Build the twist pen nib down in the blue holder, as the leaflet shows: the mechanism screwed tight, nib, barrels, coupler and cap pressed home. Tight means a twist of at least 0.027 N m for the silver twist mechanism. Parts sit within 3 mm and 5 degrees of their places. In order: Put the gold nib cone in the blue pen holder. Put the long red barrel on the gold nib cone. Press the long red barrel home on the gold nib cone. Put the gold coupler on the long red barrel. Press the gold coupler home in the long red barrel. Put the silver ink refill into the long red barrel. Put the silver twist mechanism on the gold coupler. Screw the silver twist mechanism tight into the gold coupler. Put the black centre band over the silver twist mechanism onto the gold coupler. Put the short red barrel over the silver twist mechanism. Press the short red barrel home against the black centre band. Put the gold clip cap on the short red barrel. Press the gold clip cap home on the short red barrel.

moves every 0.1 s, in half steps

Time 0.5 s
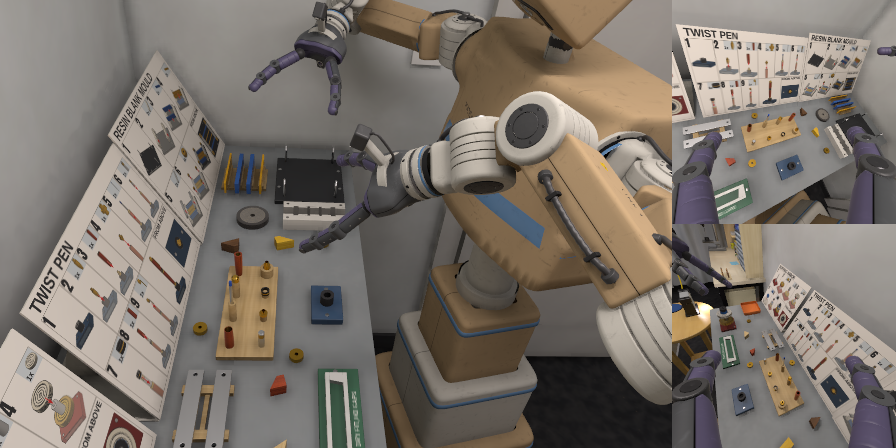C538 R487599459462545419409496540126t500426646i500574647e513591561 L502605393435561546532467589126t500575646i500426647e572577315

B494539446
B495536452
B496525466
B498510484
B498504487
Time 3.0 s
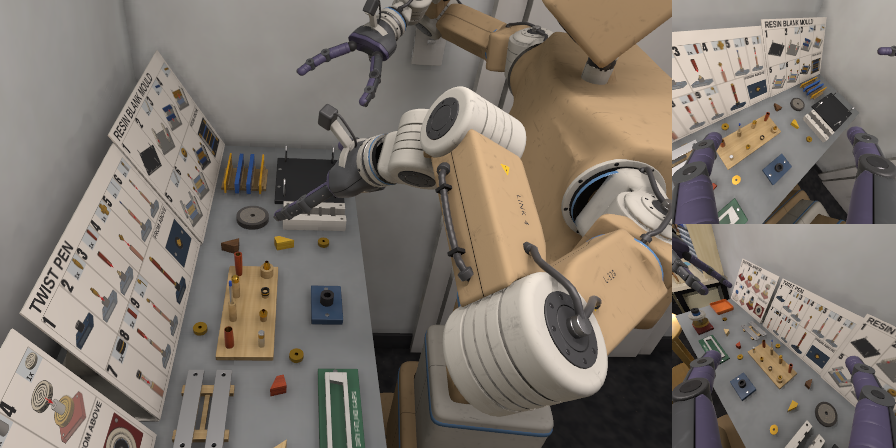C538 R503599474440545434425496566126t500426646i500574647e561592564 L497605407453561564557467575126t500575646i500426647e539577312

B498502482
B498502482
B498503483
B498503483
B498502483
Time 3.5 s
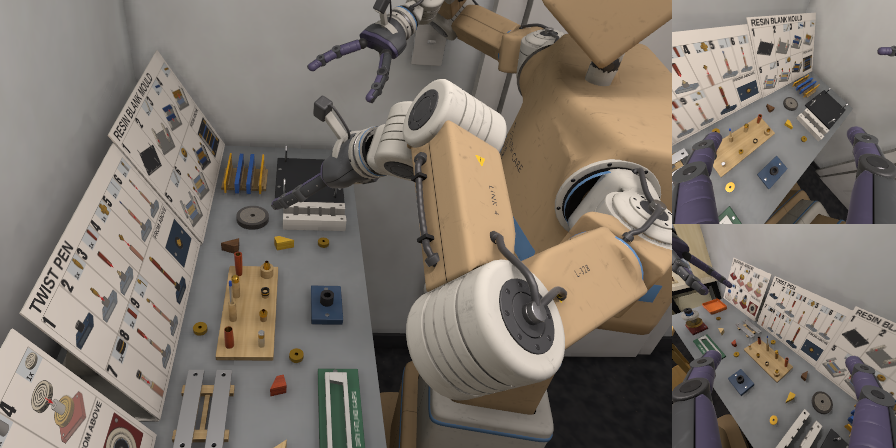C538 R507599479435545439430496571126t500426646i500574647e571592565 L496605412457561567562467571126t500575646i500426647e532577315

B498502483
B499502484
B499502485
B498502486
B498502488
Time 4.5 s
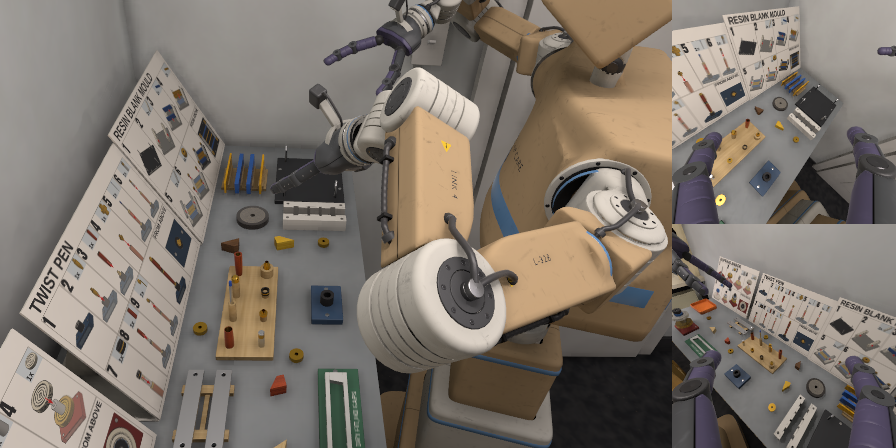C538 R513599486430545445437496577126t500426646i500574647e585592565 L496605420463561570568467565126t500575646i500426647e522577320

B500501495
B500500496
hold
hold
L504496499
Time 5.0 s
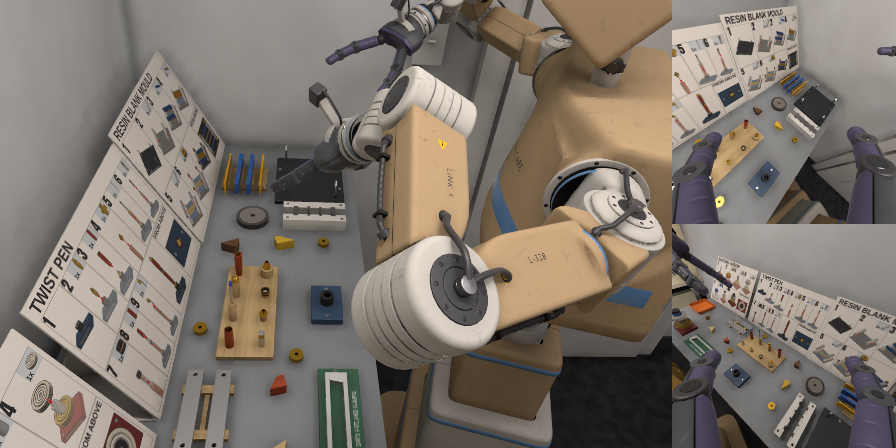C538 R514599486429545445437496578126t500426646i500574647e587592565 L496605421464561571569467564126t500575646i500426647e521577321

hold
hold
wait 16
L502502500503494496500t500489500i500511500
L499506504505488493500t500488500i500512500
L499510506506484491500t500489500i500511500
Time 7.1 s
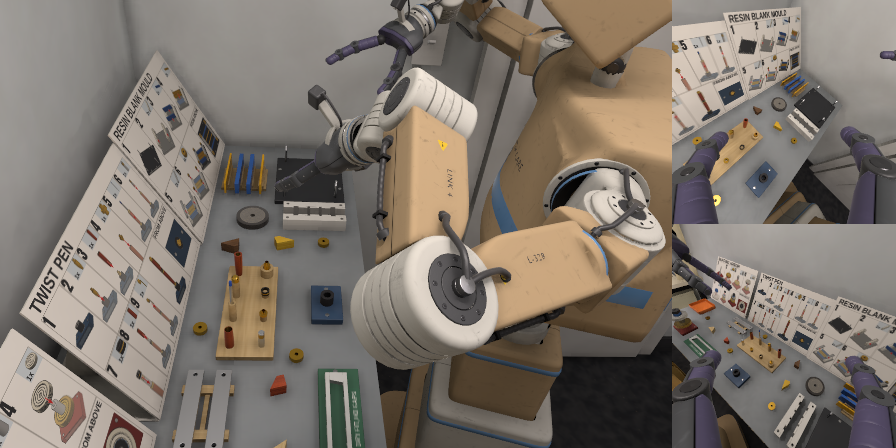C538 R514599486429545446437496578126t500426646i500574647e587592565 L496606422462560570565464566113t500565646i500435647e521577321

L499512506506480489500t500493500i500511500
L497514508508476487500t500494500i500511500
L495516507511472486500t500495500i500511500
L496520509511470484500t500494500i500511500
L496520509511470482500t500493500i500511500
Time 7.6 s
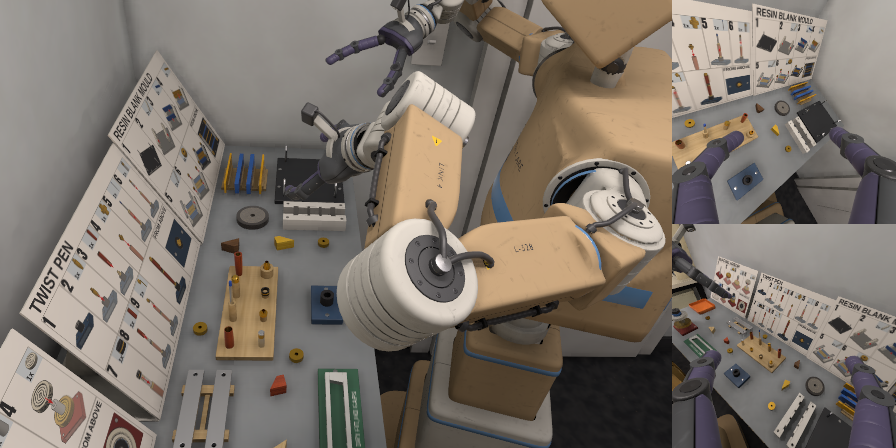C538 R514599486429545446437496578126t500426646i500574647e587591565 L494611424455560566543450575087t500555647i500451647e517577327

L496518511511470482500t500492500i500511500e487488528
L494520509511470484500t500492500i500511500e491480529
L494518509511470484500t500492500i500512500e490482535
L496518509511470482500t500492500i500512500e491478537
L496518509511468482500t500493500i500512500e493472539
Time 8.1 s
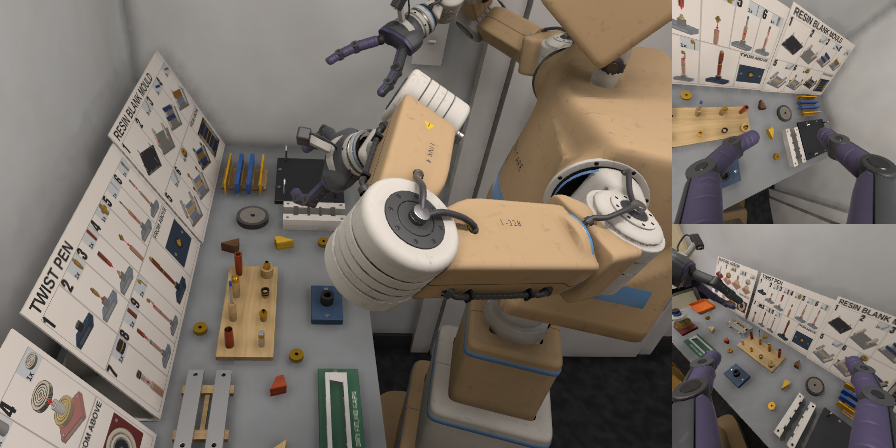C538 R514599486429545446437496578126t500426646i500574647e587591565 L492617427448562559513437577058t500542647i500468647e514572335

L494520509511468482500t500489500i500513500e494470542
L494520511511470484500t500488500i500506500e496470542
L496518509511470484500t500487499i500506499e498472542
L495518507511470482500t500487499e501474541
L494516509511470482500t500498499i500505499
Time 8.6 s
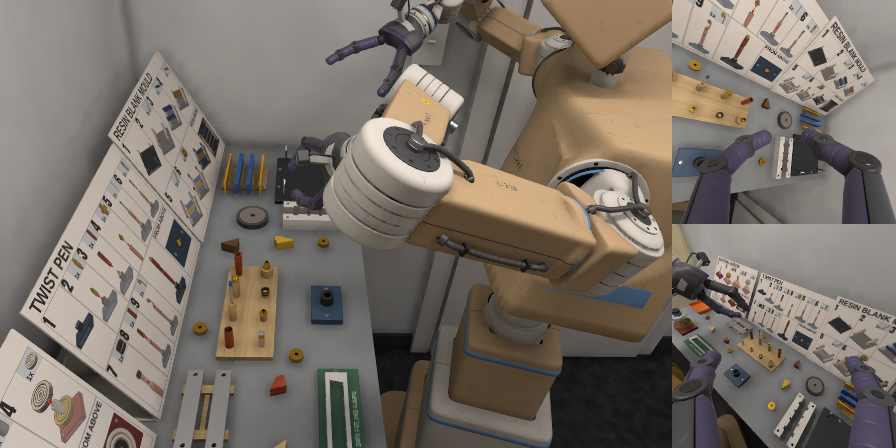C538 R514599486429545446437496578126t500426646i500574647e587592565 L490623430443565550480430568028t500524646i500480646e514564346

L494516509511470484500t500498499i500509498e498484544
L494520509511470482500t500499500i500501500e502482543
L494518509511468482500t500495500i500503499
L494518509511468482500t500497501i500497501
L494518509511470484500t500501500i500499500e499498538
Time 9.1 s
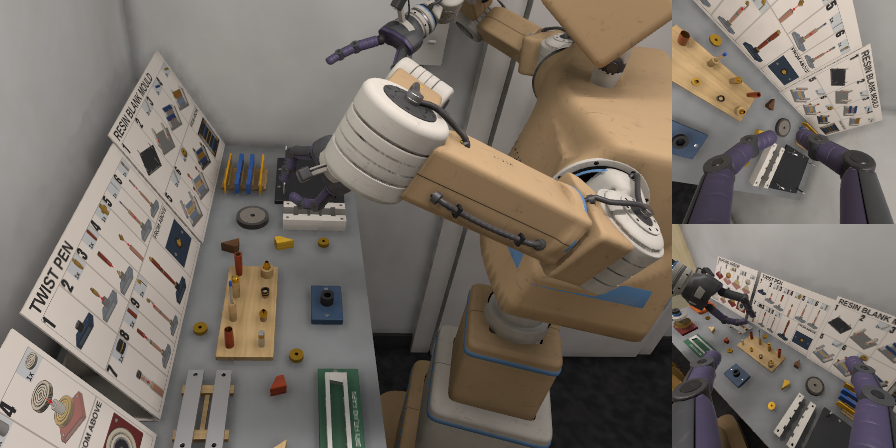C538 R514599487429545446437496578126t500426646i500574647e587591565 L487628432441570540450429550019t500520646i500485646e513560357

L495520507511472484500t500497499i500504499e504490535
L495518507511470482500t500498500i500498501e502496531
L492516509511470482500e497508528
L492518509511470482500e495514528
L492520509511470482500
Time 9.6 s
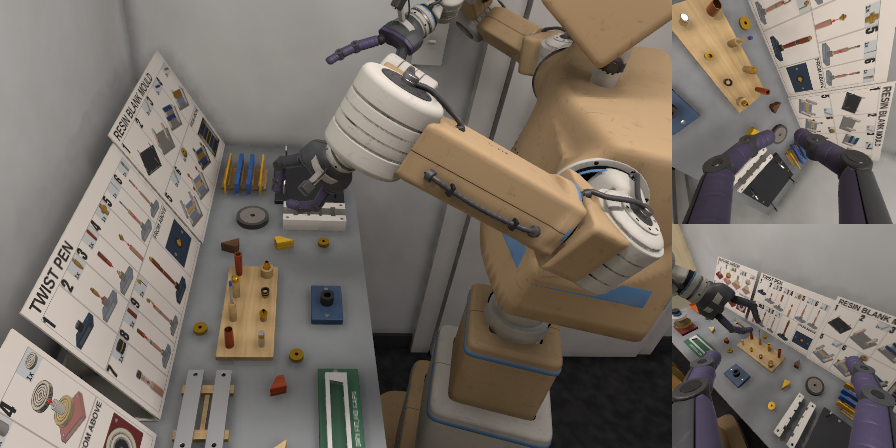C538 R514599487429545446437496578126t500426646i500574647e587591565 L485634435443576532428436526019t500518646i500483647e514560366

L495520507511470484500
L495518507511470484500
L493518507511470482500
L492516509513470482500
L492518509513470482500
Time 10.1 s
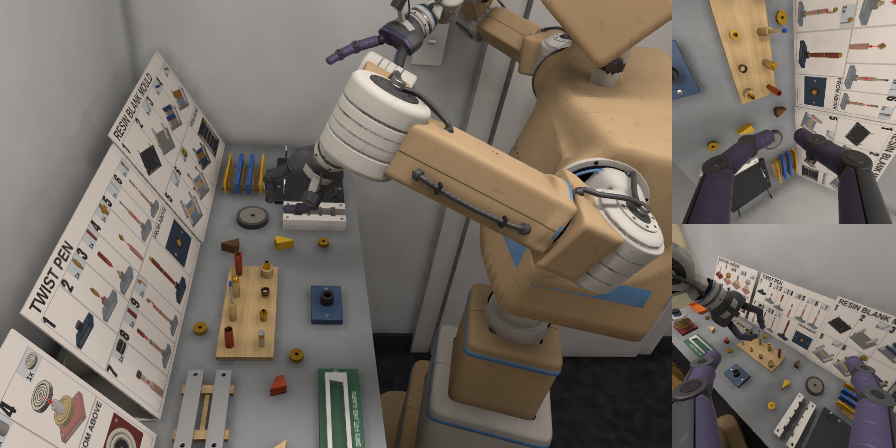C538 R514599487429545446437496578126t500426646i500574647e587591565 L482640438449582525415448497020t500518646i500482647e512565371

L492518509511470484500
L493520507511470484500
L493520507511470484500
L493522507511470482500
L493522507513470482500
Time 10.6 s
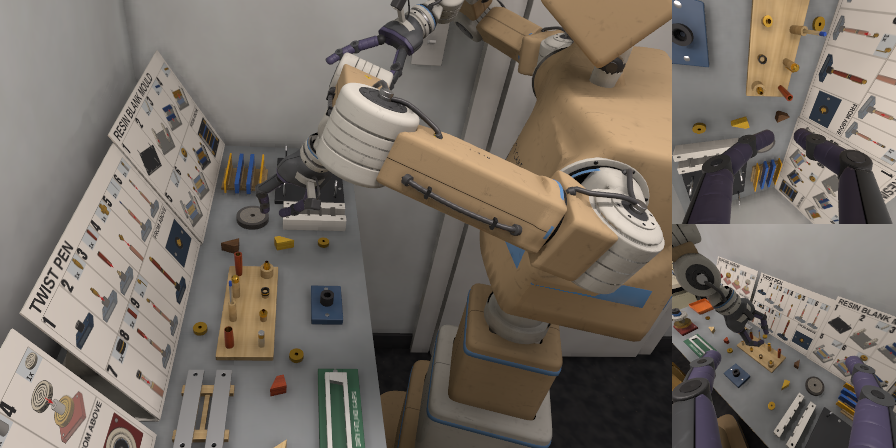C538 R514599487429545446437496578126t500426646i500574647e587591565 L480646441456588520413464468020t500518646i500482647e511570376

L491528506513470484500
L493530507511470484500
L492534509511470482500
L490536508513470482500
L491542506513470484500
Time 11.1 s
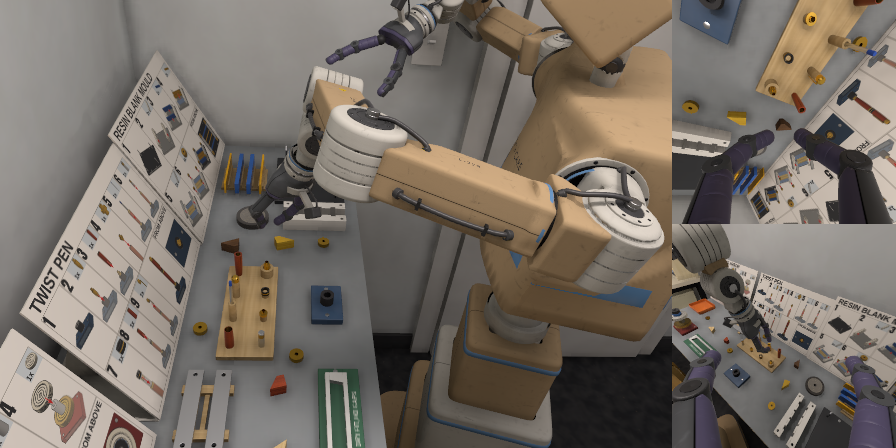C538 R514599487429545446437496578126t500426646i500574647e587591565 L477656444466592519421483440020t500518646i500482647e510579379

L493544505511470484500
L493546507511470484500
L493548507511472484500
L495546503508482489500
L500542498
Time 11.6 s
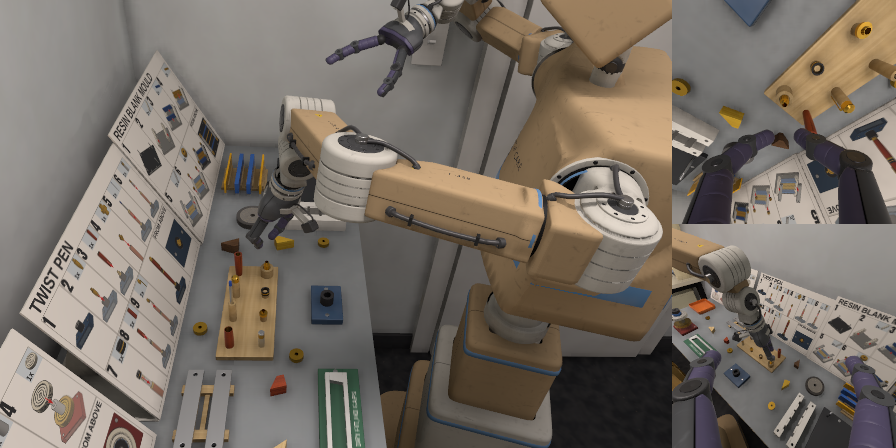C538 R514599487429545446437496578126t500426646i500574647e587591565 L475669446475595520437500422020t500518646i500482647e510589383

L503532496
L503520496
L503508496
hold
hold
hold
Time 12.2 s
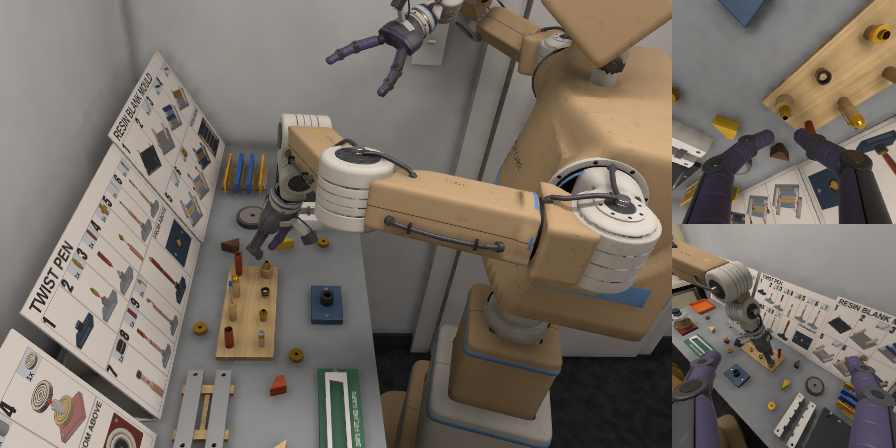C538 R514599487429545445437496578126t500426646i500574647e587591565 L475675446475595520437500422020t500518646i500482647e510592383

hold
hold
L503494494
hold
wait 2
L505508495
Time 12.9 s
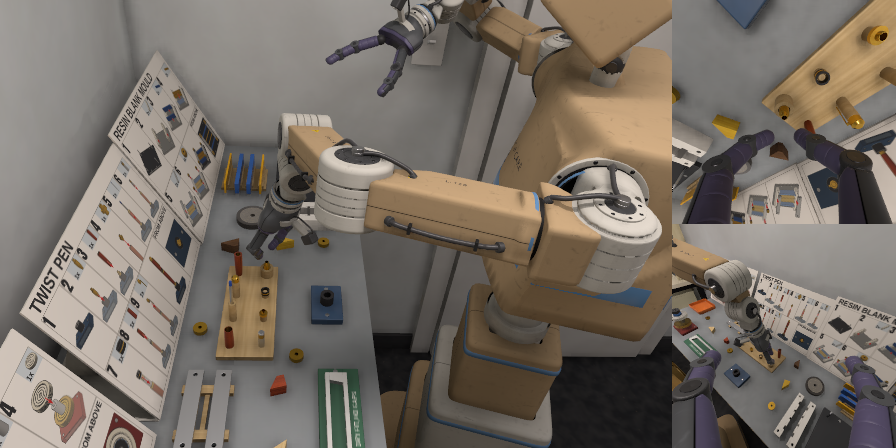C538 R514599487429545445437496578126t500426646i500574647e587591565 L475674445475595520437500422020t500518646i500482647e510592382

L505518493
L505524493
L503524494
L505520495
L503512496
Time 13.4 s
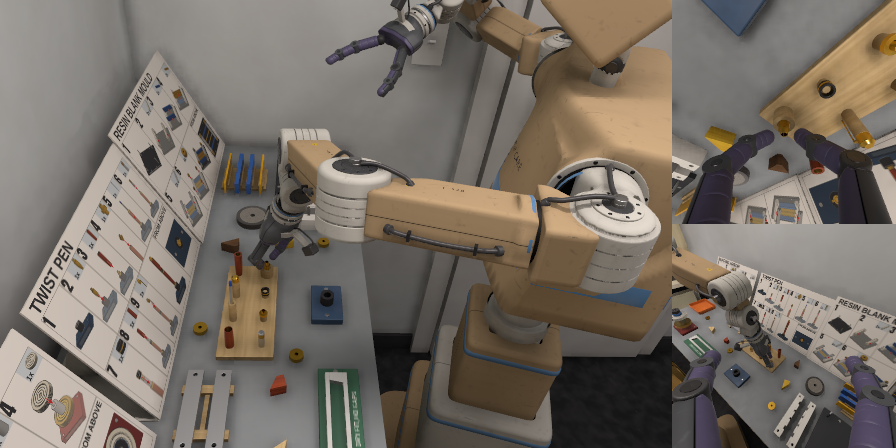C538 R514599487429545445437496578126t500426646i500574647e587591565 L476680445475595520437500422020t500518646i500482647e510596382

L503504496
hold
hold
Lt500495500i500505500
hold
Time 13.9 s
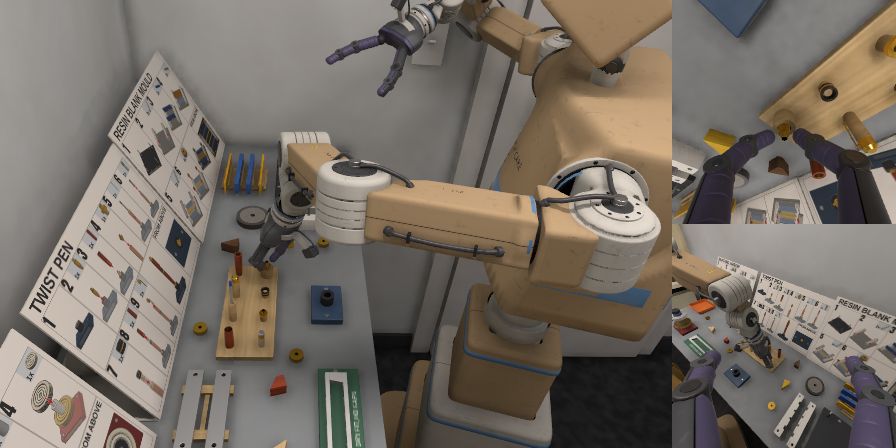C538 R514599487429545445437496578126t500426646i500574647e587591565 L476681445475595520437500422015t500516646i500484647e510597382

Lt500495500i500506500
Lt500495500i500506500
Lt500495500i500506500
Lt500499500i500501499
Lt500498498i500506497
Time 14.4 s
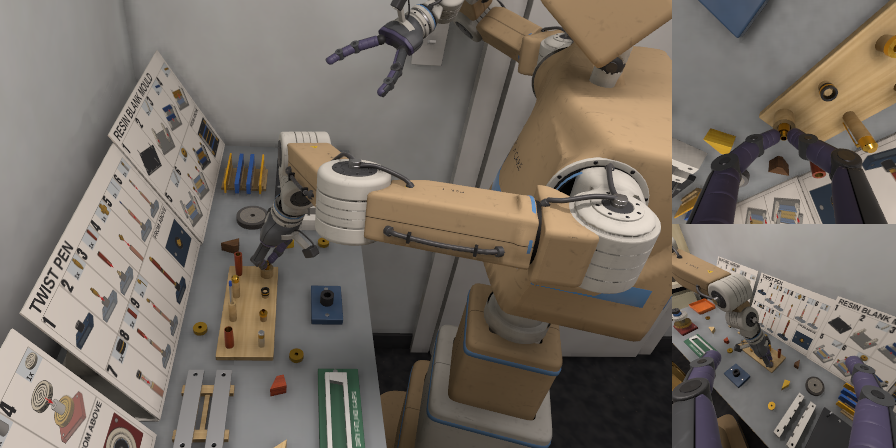C538 R514599487429545445437496578126t500426646i500574647e587591565 L476681445475595520437500422007t500512646i500489647e510597382

Lt500497498i500508496
Lt500495498
Li500506498
Lt500496499i500505499
Lt500497499i500504499
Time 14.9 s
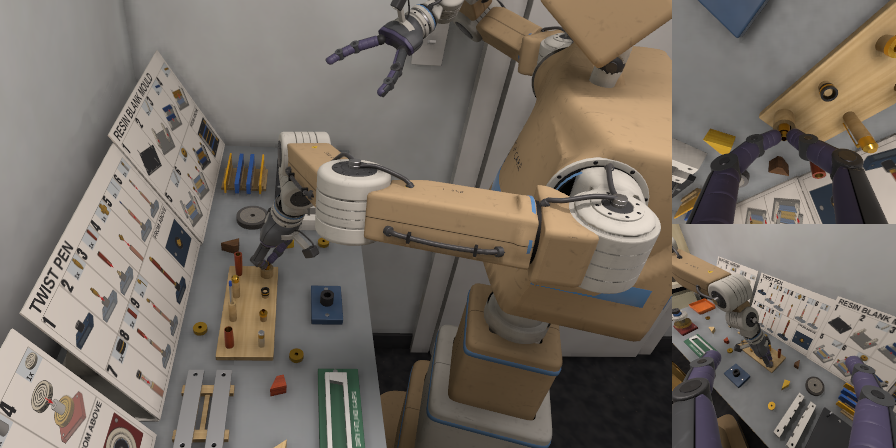C538 R514599487429545445437496578126t500426646i500574647e587591565 L476681445475595520437500422005t500511646i500490647e510597382

Li500505498
hold
L501494496
L503488496
L502474498
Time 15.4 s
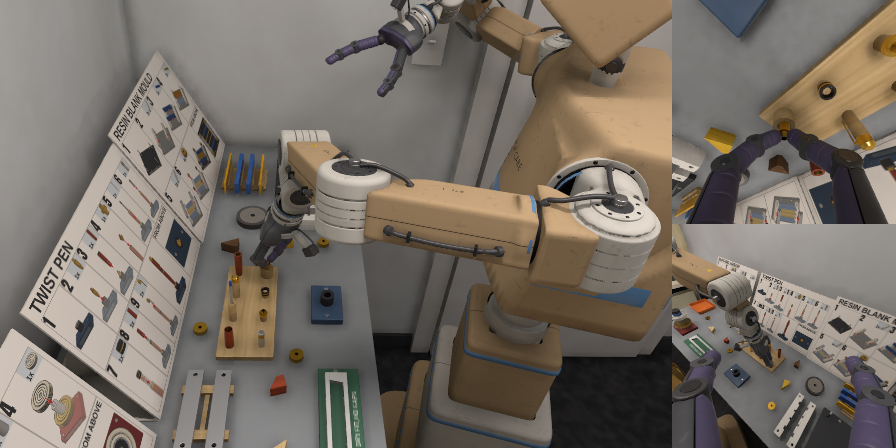C538 R514599487429545445437496578126t500426646i500574647e587591565 L476680445475595520437500422005t500511646i500490647e510596382

L505460497
L519446487
L539442477500502500500
L560452462500504500500
L576466451500504500500e493470452
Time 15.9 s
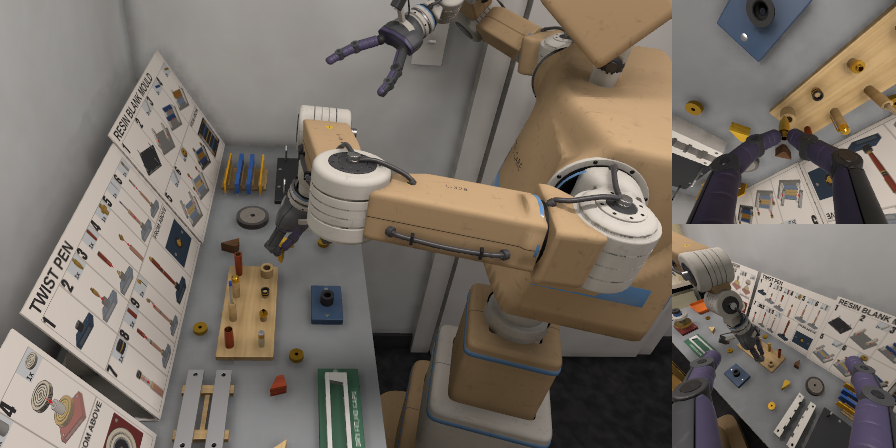C538 R514599487430545445437496578126t500426646i500574647e587591565 L485667439474594521436500423005t500511646i500490647e508589374

L580484450500504500500e496466457
L580496454498504498500e498474467
L573506458498504498500t500496499i500506498e500478478
L559512464
L546518470498502498500t500496498
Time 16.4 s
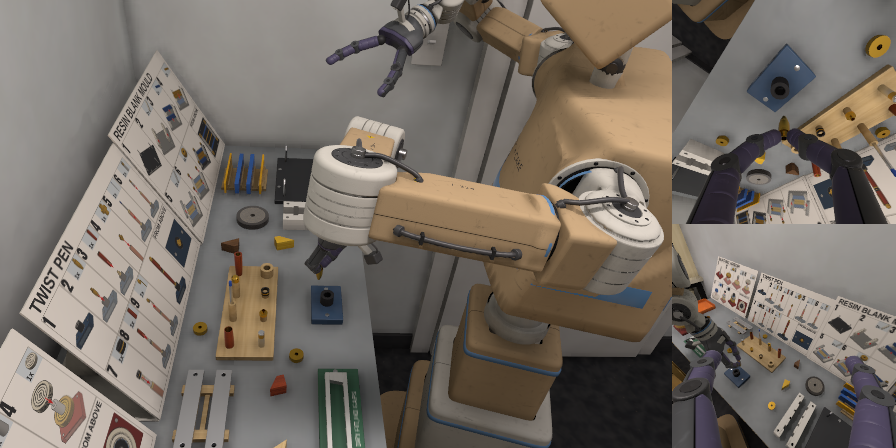C538 R514599487429545445437496578126t500426646i500574647e587592565 L503668429475594522434500425005t500511646i500490647e507583366

L535522478
L521522488
L509516494
L503510496
L503506496
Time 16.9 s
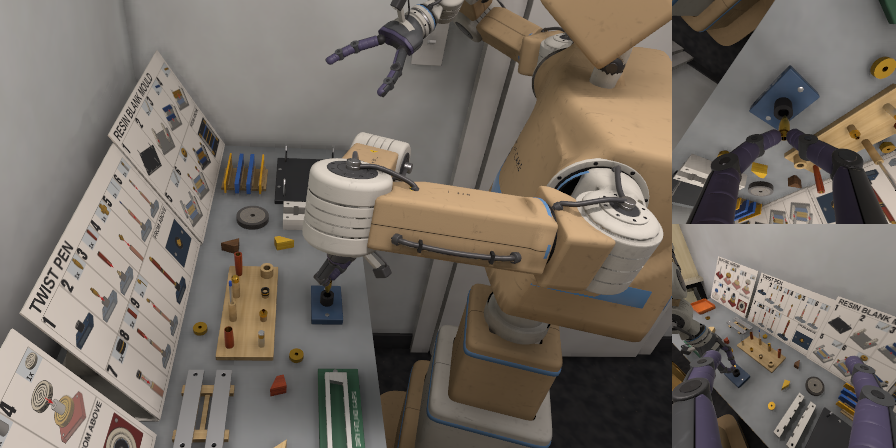C538 R514599487429545445437496578126t500426646i500574647e587592565 L507673427476595521433500425004t500511645i500490647e507587366

L502502498
hold
hold
hold
L502506498t500495498i500509496
L502516500i500510496
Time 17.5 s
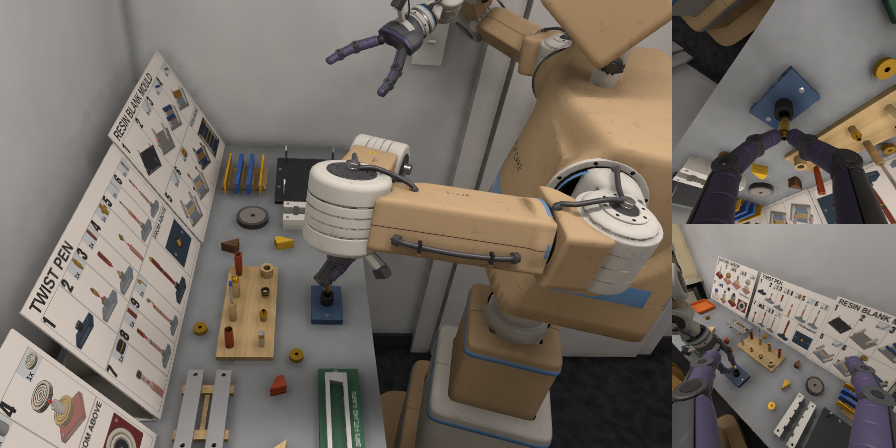C538 R514599487429545445437496578126t500426646i500574647e587592565 L507674427476595521433500425004t500511645i500490647e507588366

L500522500
L502522498t500494498
L502516498
L502510498
L501506496
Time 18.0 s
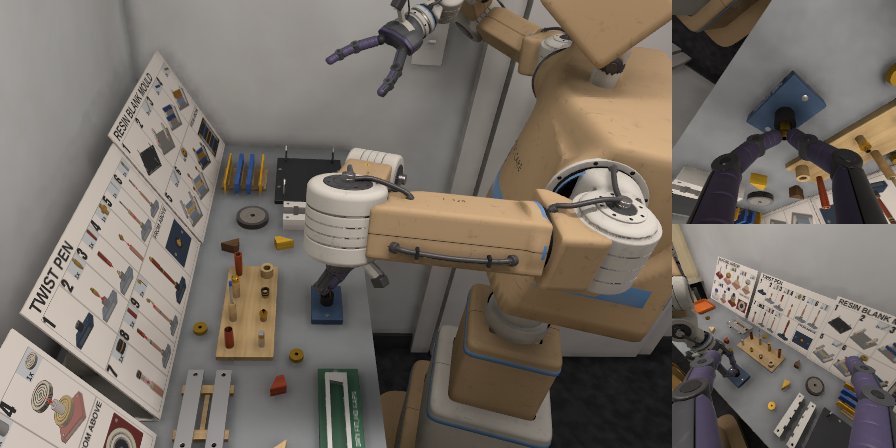C538 R514599487429545445437496578126t500426646i500574647e587592565 L507680427476595521433500425004t500511646i500490646e507592367

L501504496
L501502496
L501504496
L501506496
hold
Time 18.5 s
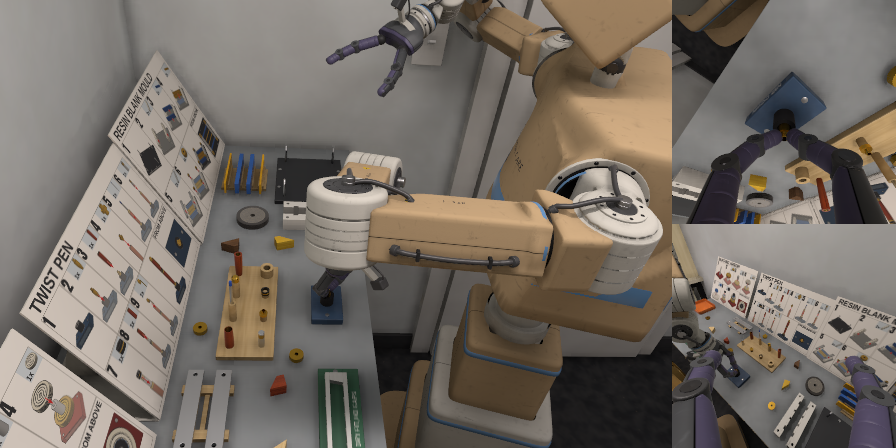C538 R514599487429545445437496578126t500426646i500574647e587592565 L506681427476595522433500425003t500511646i500491646e507593366

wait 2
L501500496t500496498i500506498
Lt500499499i500502499
Lt500501500i500499500
Lt500503500i500497500
Lt500505500i500496500
Lt500506500i500494500
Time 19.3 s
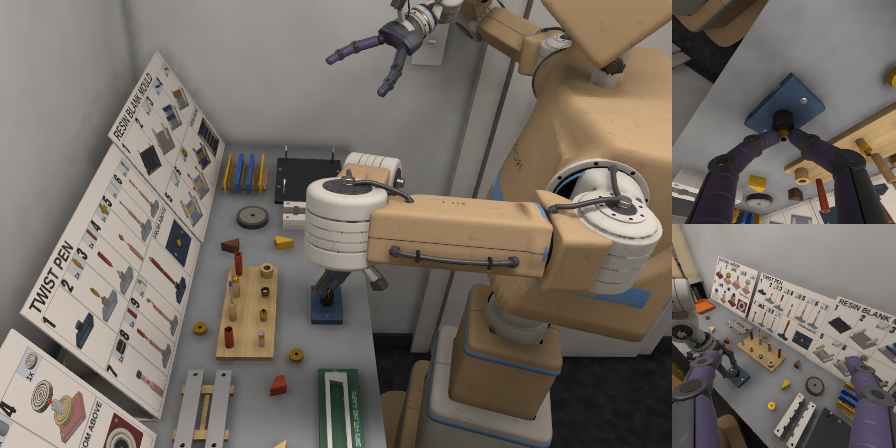C538 R514599487430545445437496578126t500426646i500574647e587592565 L506681427476595522433500425010t500514645i500487646e507593366

Li500495500
hold
L502494498t500504500i500496500
L502480498
L498466500
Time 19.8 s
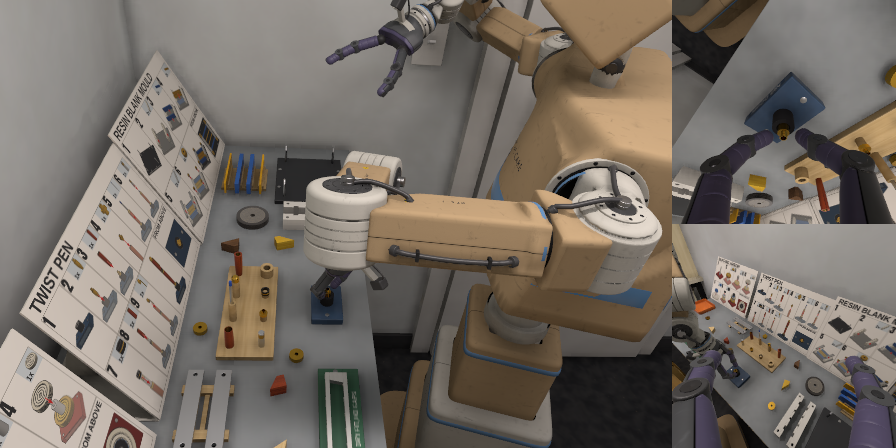C538 R514599487429545445437496578126t500426646i500574647e587592565 L506679427476595522433500426023t500520645i500481646e507592366

L479458506502498500500
L454458516502496500500
L433464524502494502500e502474513
L417470530502494502500
L411474532502494502500
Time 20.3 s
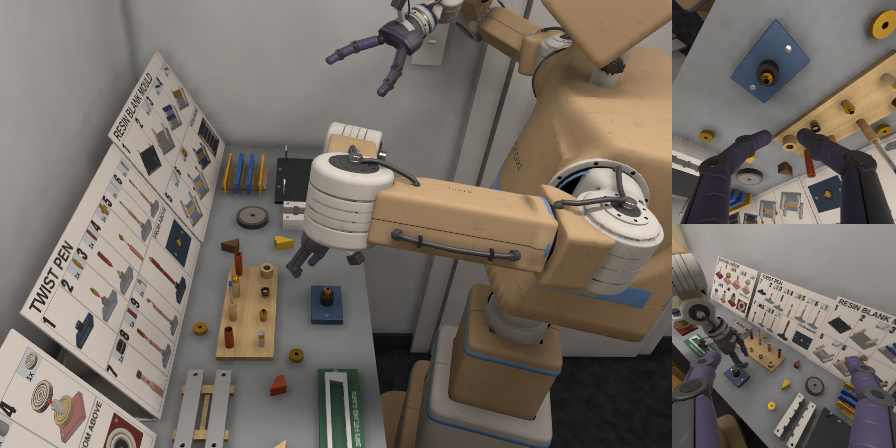C538 R514599487429545446437496578126t500426646i500574647e587592565 L492670432474594521436500423025t500521645i500480646e507585367

L410478534502492502500
L415484531502492502500
L422490528502494502500
L433498524501496504500
L441502522501496504500
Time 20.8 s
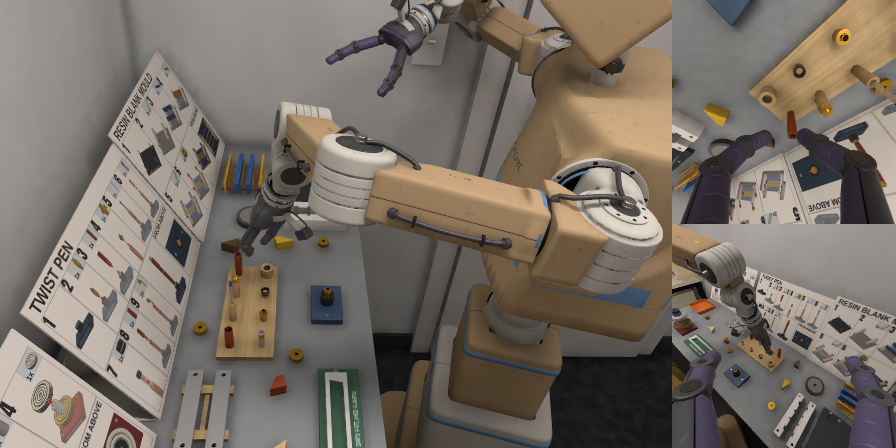C538 R514599487429545446437496578126t500426646i500574647e587591565 L470667441472594520441500420025t500521645i500480646e509586379

L457508514504496503500
L468512508502496502500
L483514505
L496514501
L501508496
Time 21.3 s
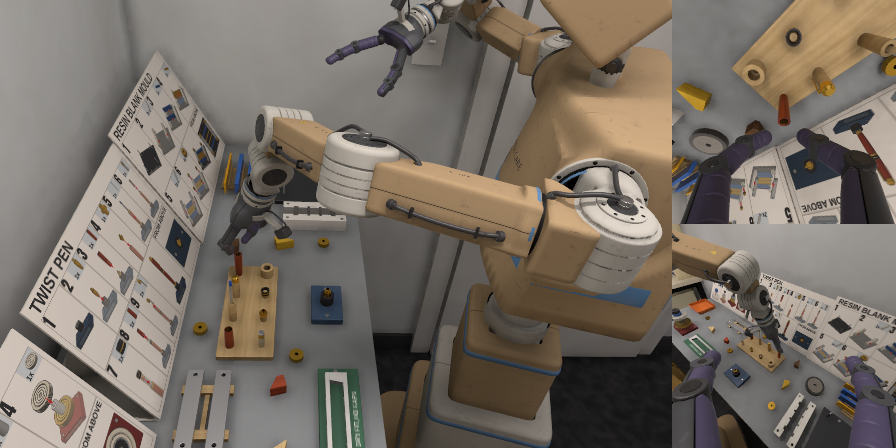C538 R514599487429545445437496578126t500426646i500574647e587591565 L462671444471594520442500418025t500521645i500480646e511589386

L503502496
hold
hold
L503506496
L505518497
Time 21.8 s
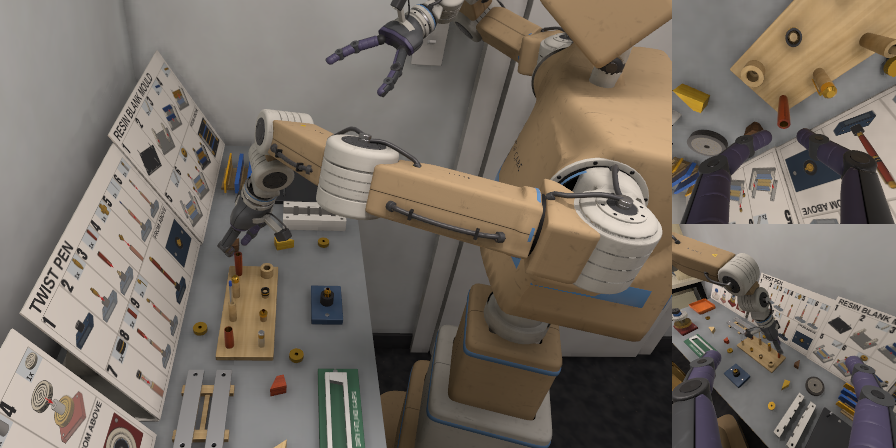C538 R514599487429545445437496578126t500426646i500574647e587591565 L462672444471593521442500418025t500521645i500480646e511590386

L505524497
L505522497
L503518496
L503512496
L503506494
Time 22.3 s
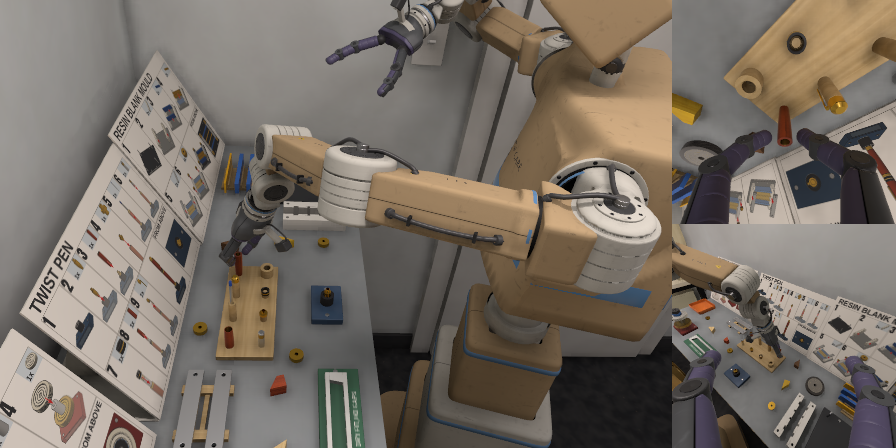C538 R514599487429545445437496578126t500426646i500574647e587591565 L462678444471593521442500418025t500521645i500480646e511594387

hold
hold
Lt500496500i500504500
hold
Li500504500
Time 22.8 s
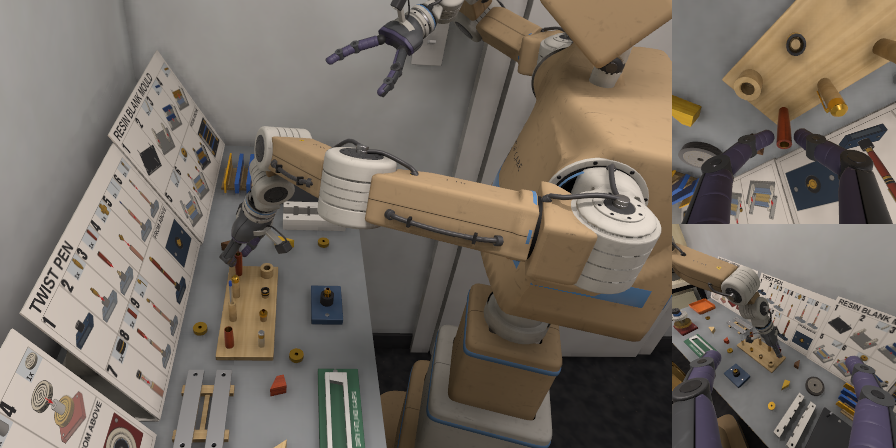C538 R514599487429545445437496578126t500426646i500574647e587591565 L462678444471593521442500418019t500518645i500483646e511594386

Lt500496500i500505500
hold
Lt500496500i500505500
Lt500499500i500502499
Lt500497498i500507497
hold
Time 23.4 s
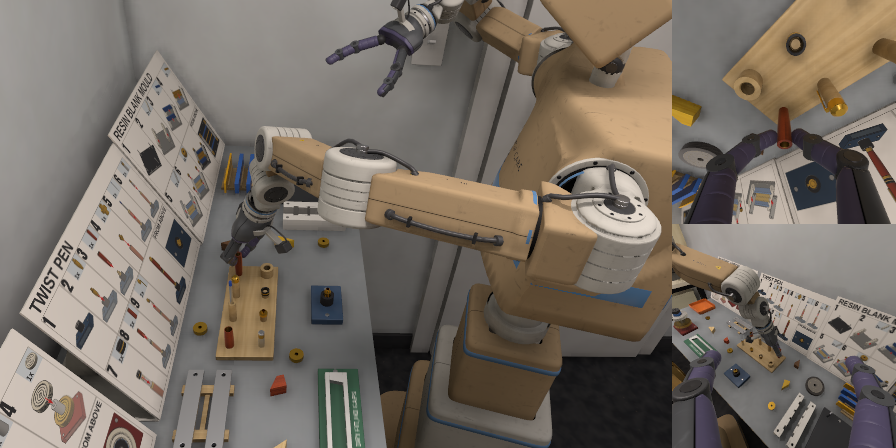C538 R514599487429545445437496578126t500426646i500574647e587591565 L462678444471593521442500418012t500515645i500487646e511594386

Lt500496499
hold
hold
L503494496
L503488496
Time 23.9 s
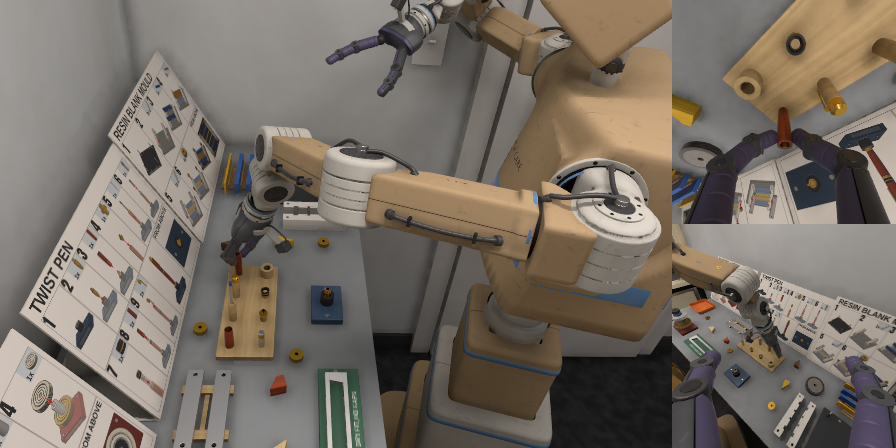C538 R514599487429545445437496578126t500426646i500574647e587591565 L462678444471593521442500418012t500515646i500487646e511594386

L503474496
L507458497
L518442491500502500500e493456482
L535432484500504500500
L560436472500506500500
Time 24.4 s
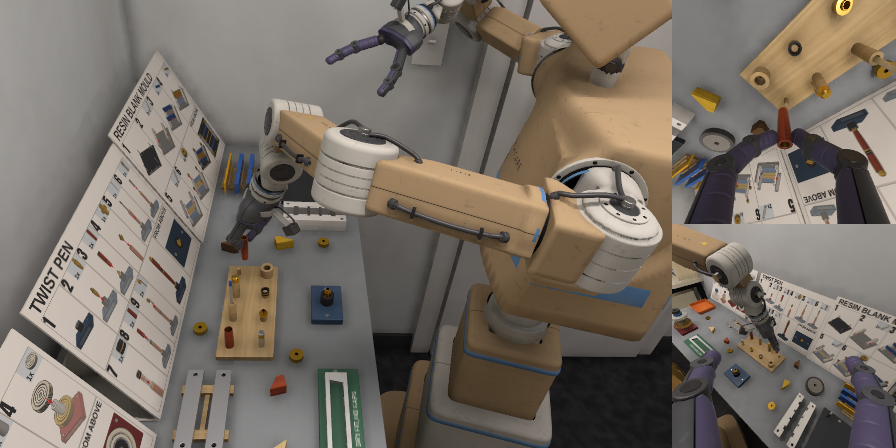C538 R514599487430545445437496578126t500426646i500574647e587591565 L467665442470593521441500419012t500515646i500487646e510585381

L581450466500506498500
L595466460500508498500
L599480459500508498500
L595492460498506498500
L592500464498506498500e500490478
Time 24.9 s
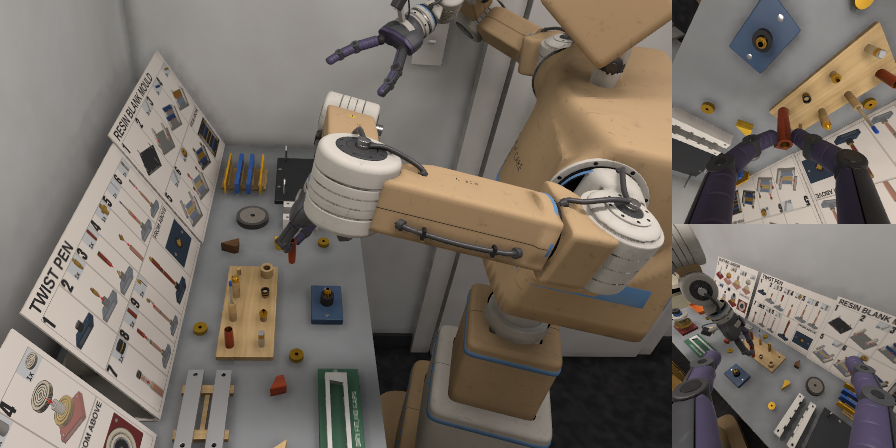C538 R514599486430545445437496578126t500426646i500574647e587592565 L491659432471593523436500423012t500515646i500487646e508579366

L581508468498506498500
L570512472498506498500e501494494
L555518478e500494498
L542520483500502498500e500496500
L525520488e498510500
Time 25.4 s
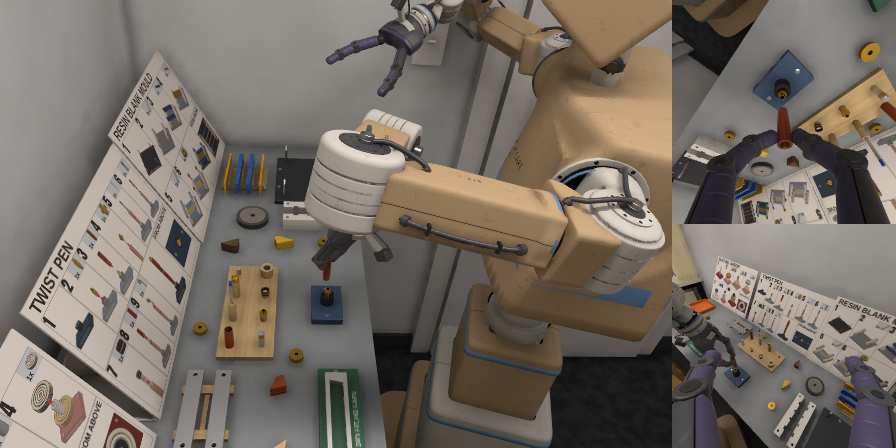C538 R514599487430545445437496578126t500426646i500574647e587591565 L506663427473593524433500425012t500515646i500487646e508577364

L512518492e498514502
L503512496
L502508498
hold
hold
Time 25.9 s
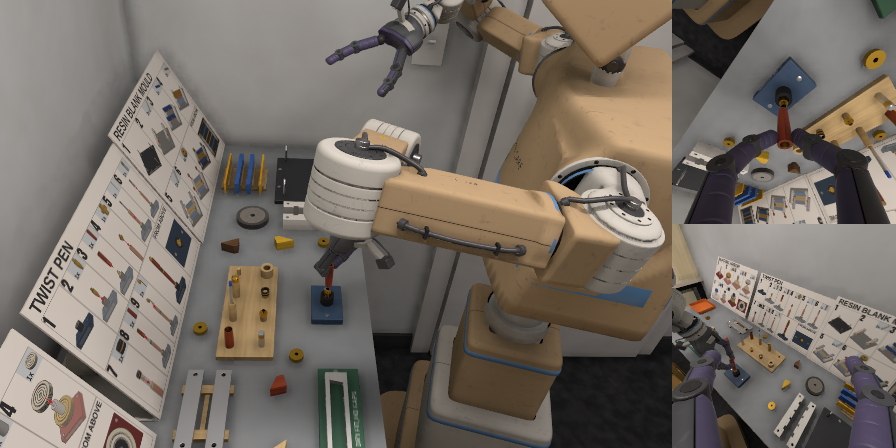C538 R514599487430545445437496578126t500426646i500574647e587591565 L507666427473593524433500425012t500515646i500487646e508580365

Lt500495498i500505499
hold
hold
L501502496
L501508496
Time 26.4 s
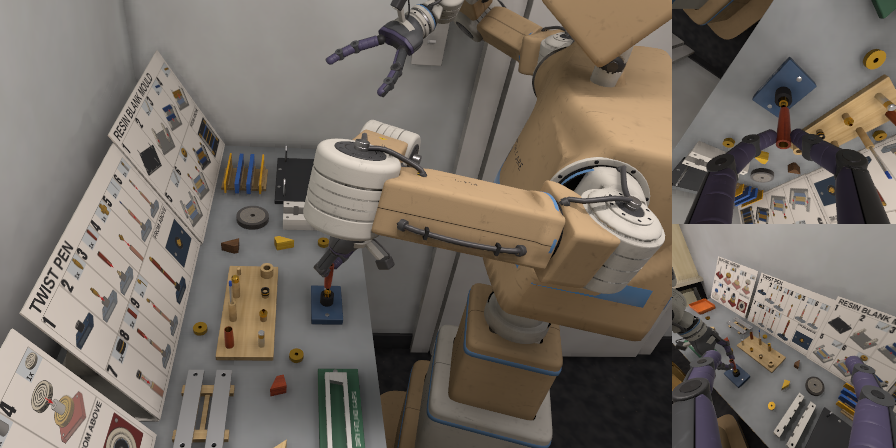C538 R514599487429545445437496578126t500426646i500574647e587591565 L506667427473593524433500425012t500514645i500486647e508580365

L501508496
L501506496
hold
L502502498
L504502499
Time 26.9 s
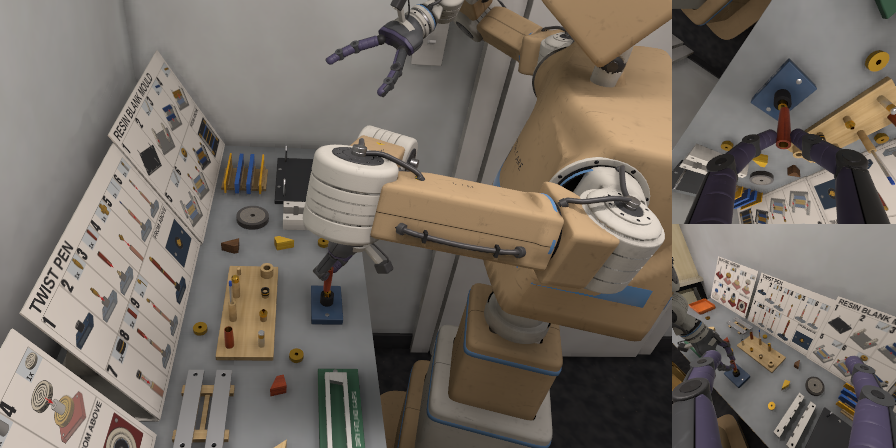C538 R514599487429545445437496578126t500426646i500574647e587591565 L506669427473593524433500425012t500514645i500486647e507582365

hold
L504500499
hold
hold
Lt500497499i500507497
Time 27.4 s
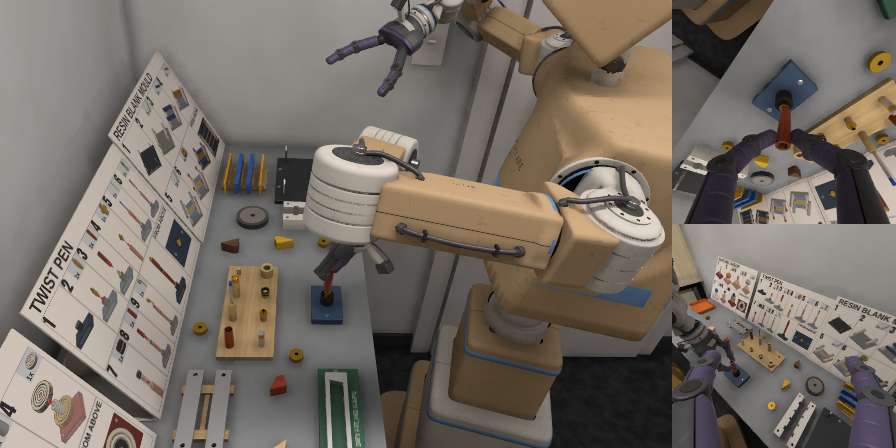C538 R514599487429545445437496578126t500426646i500574647e587591565 L507669427473593524433500425011t500514645i500486647e507582365

hold
L500494498
L500488498
L502484498
L503484496
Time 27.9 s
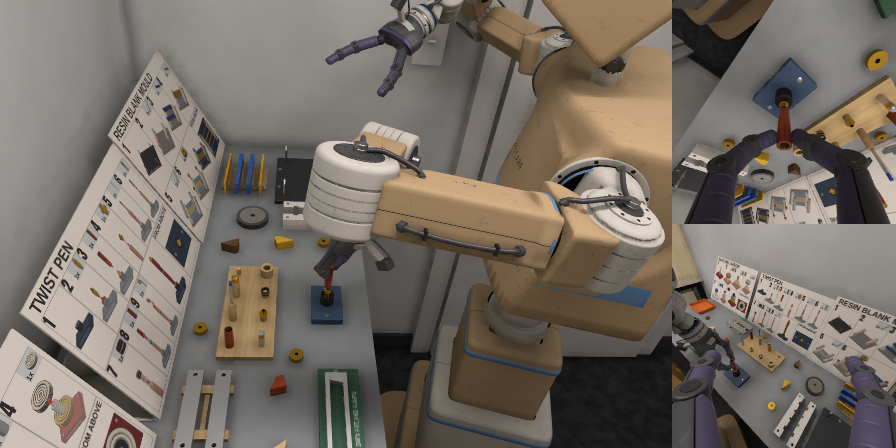C538 R514599487429545445437496578126t500426646i500574647e587591565 L507667427473593524433500425011t500514645i500487646e507581365

L503488496
hold
hold
hold
L502504498
L502510498
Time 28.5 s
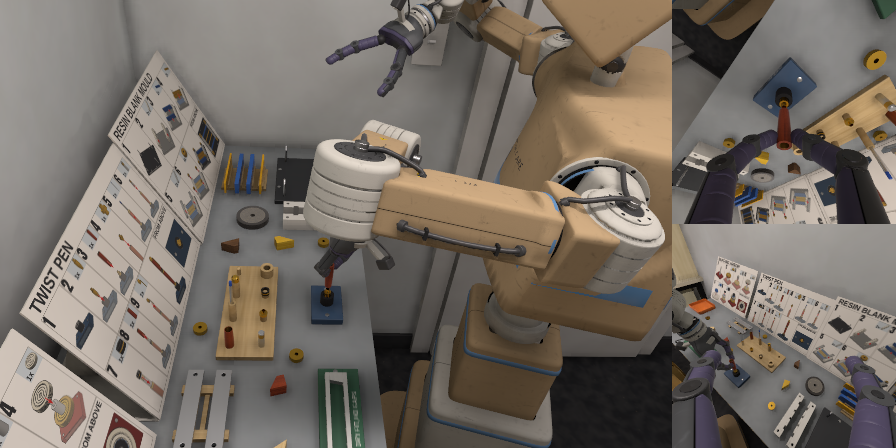C538 R514599487429545445437496578126t500426646i500574647e587591565 L507667427473593524433500425011t500514645i500487646e508580365

L503510496
L503506496
L503504496
hold
L500500498
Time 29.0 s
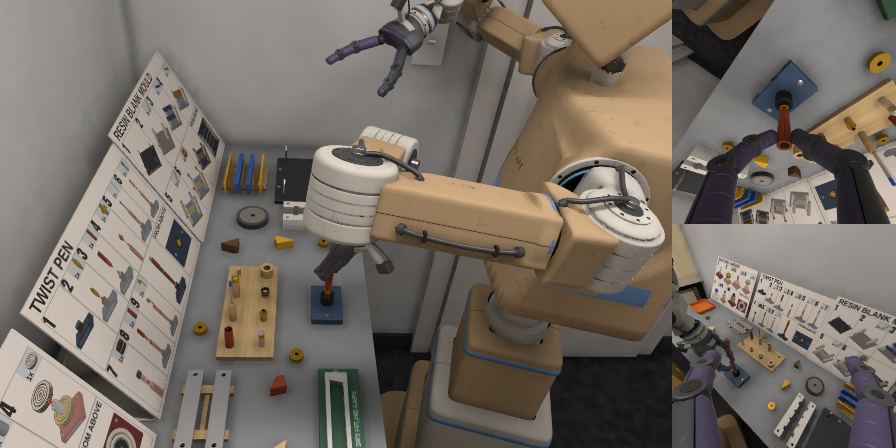C538 R514599487429545445437496578126t500426646i500574647e587591565 L507669427473593524433500425011t500514645i500487646e507582365

L500500498
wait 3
Lt500497499i500504499
Lt500499500i500501500
Lt500501500i500499500
Lt500503500i500497500
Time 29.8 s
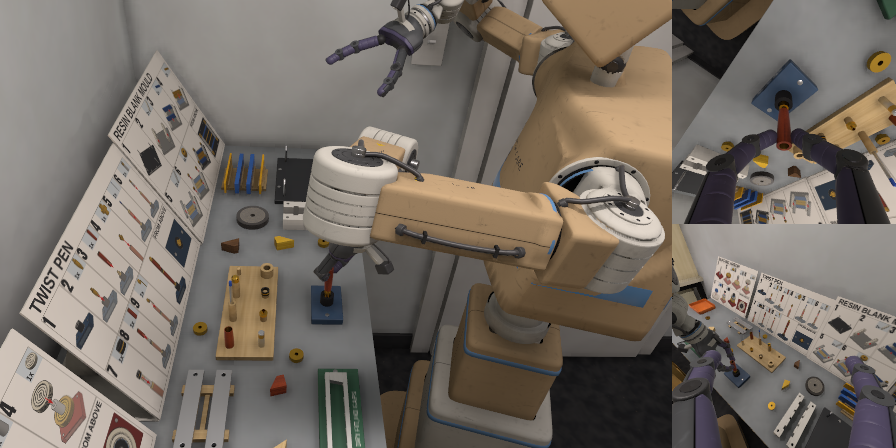C538 R514599487429545445437496578126t500426646i500574647e587591565 L507669427473593524433500425014t500516646i500485647e507582365

Lt500503500
hold
L503494496i500498500
L501482496t500501500
L498470498
L498466498i500499500
